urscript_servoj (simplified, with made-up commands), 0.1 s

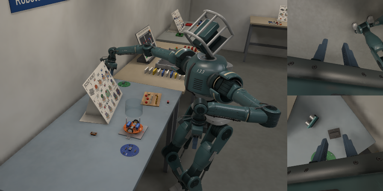R joints 92 72 -115 33 -61 72 -59, 408 -722 925, 19 4 -98, 24 -97 1, 38. L joints 118 83 -112 118 -84 94 -2, 358 379 1022, -1 0 -100, -60 -80 1, 37. Torso joints 413. Base. Camera 1040 1164 1819, -40 -78 -48, -90 43 4
right: servoj([1.6061, 1.2649, -2.0040, 0.5723, -1.0566, 1.2529, -1.0220])
right: rq_move(167)
left: servoj([2.0632, 1.4519, -1.9501, 2.0675, -1.4619, 1.6446, -0.0387])
left: rq_move(169)
set_torso([0.413])
set_base([0.000, 0.000, 0.0000])

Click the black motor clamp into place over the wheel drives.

right: servoj([1.5662, 1.2535, -1.9971, 0.5590, -1.0312, 1.2334, -1.0319])
left: servoj([2.0630, 1.4504, -1.9502, 2.0669, -1.4615, 1.6446, -0.0381])
set_base([0.000, 0.000, 0.0001])
